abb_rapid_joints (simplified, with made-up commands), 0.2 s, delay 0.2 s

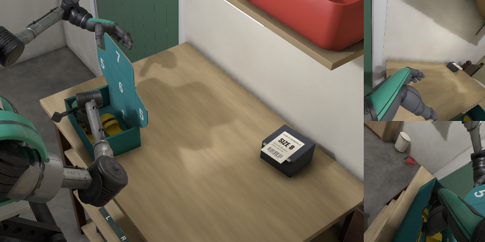R joints 48 -1 -80 79 47 -51 -17, 344 235 829, 13 1 -99, 1 100 1, 40, tips 15 18 124, 21 73 125, 5 72 125, -12 68 122, -27 69 109. L joints 41 40 5 39 94 -85 -22, 542 413 956, -7 -86 -50, -100 8 -1, 93, tips 15 7 124, 21 -101 125, 4 -101 126, -13 -101 122, -28 -101 104. Torso joints 324. Base. Camera -7 -960 1978, 37 63 -68, 86 -51 0
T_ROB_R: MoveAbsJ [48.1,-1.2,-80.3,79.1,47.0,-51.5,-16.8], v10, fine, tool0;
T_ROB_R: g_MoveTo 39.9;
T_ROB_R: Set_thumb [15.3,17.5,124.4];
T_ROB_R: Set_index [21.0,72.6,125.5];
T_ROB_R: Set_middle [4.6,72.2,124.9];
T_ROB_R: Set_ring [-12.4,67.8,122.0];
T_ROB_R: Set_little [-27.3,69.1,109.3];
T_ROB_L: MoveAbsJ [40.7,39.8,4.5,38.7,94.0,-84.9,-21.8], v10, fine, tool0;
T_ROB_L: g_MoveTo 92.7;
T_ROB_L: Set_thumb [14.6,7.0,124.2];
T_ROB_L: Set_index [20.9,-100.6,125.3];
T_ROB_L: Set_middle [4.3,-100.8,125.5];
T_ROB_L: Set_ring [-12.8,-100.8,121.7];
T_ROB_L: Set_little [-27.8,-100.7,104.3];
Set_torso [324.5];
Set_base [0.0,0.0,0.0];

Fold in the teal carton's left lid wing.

T_ROB_R: MoveAbsJ [47.9,-1.5,-80.5,78.1,47.0,-51.0,-17.3], v20, fine, tool0;
T_ROB_R: g_MoveTo 24.7;
T_ROB_R: Set_thumb [16.1,30.4,122.4];
T_ROB_R: Set_index [20.7,65.8,124.3];
T_ROB_R: Set_middle [4.7,66.8,123.5];
T_ROB_R: Set_ring [-12.4,67.7,122.0];
T_ROB_R: Set_little [-27.4,69.4,109.3];
T_ROB_L: MoveAbsJ [40.9,39.8,4.5,38.4,93.9,-85.0,-21.9], v10, fine, tool0;
T_ROB_L: g_MoveTo 92.4;
T_ROB_L: Set_thumb [14.7,6.9,124.3];
T_ROB_L: Set_index [20.9,-100.7,125.3];
T_ROB_L: Set_middle [4.4,-101.0,125.5];
T_ROB_L: Set_ring [-12.7,-101.0,121.7];
T_ROB_L: Set_little [-27.3,-101.1,103.9];
Set_base [0.0,0.1,0.0];
